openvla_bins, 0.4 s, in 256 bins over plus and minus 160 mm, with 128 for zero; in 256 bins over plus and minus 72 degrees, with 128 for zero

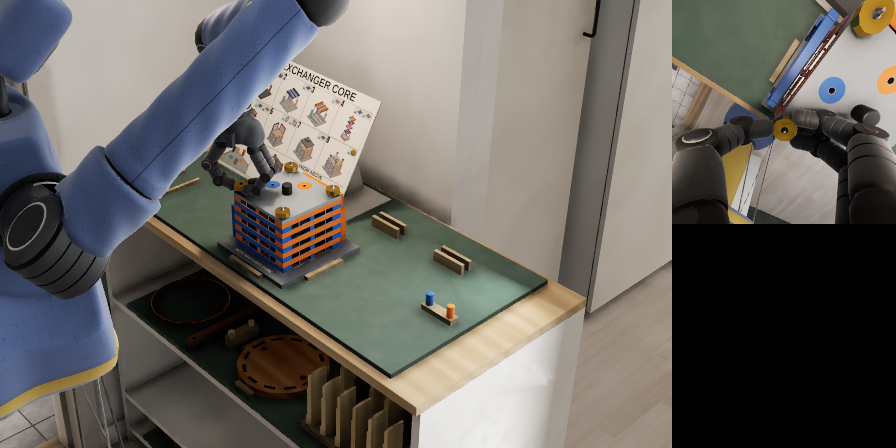R -199 -74 2207, 0 85 53, 96 15 -24, 19, tips 0 -23 159, 15 18 160, -15 18 160. Camera 1247, 0 -85 -52

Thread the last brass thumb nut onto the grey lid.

128 128 128 128 192 168 7 128 128 128 128 128 128 128 128 128
